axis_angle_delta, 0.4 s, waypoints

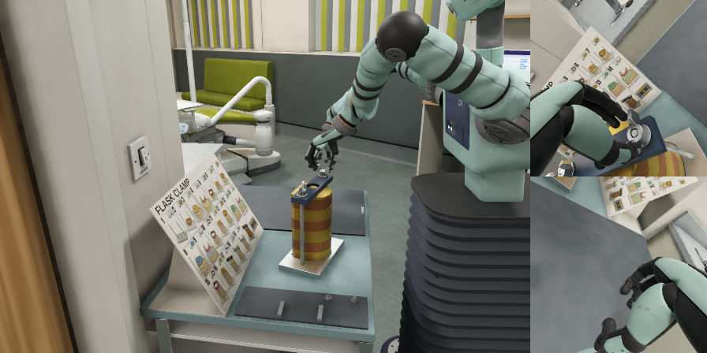R 440 -360 880, 0 0 -100, 77 64 0, 21, tips 13 16 91, 14 63 91, 6 36 63. L 452 33 1010, 0 0 -100, -99 12 0, 30, tips 13 -18 105, 18 -60 105, 4 -61 105. Base. Camera 500 1138 1396, 10 -93 -35, -100 -9 -4

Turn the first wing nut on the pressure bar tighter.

right position: 0.0 0.0 0.0; gripper: 2.2; thumb: 0.0 -0.1 -0.1; index: 0.0 0.0 0.0; middle: 0.0 0.0 0.0
left position: 0.1 -0.1 -0.8; rotation: -0.01 -0.01 -1.00 18.1; gripper: 2.4; thumb: 0.0 -0.1 0.0; index: 0.0 0.3 0.0; middle: 0.0 0.2 0.0
base: 0.0 0.0 0.0
